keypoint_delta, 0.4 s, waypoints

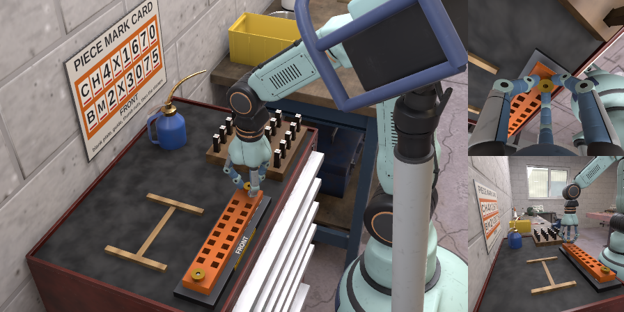R 17 866 942, -1 100 0, 95 1 -31, 22, tips 0 -20 146, 16 9 147, -16 9 147. Base. Camera 933, -1 64 77, 100 2 0

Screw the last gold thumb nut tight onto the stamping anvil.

R499501500502500489497500511t500499500i501500500m499501500
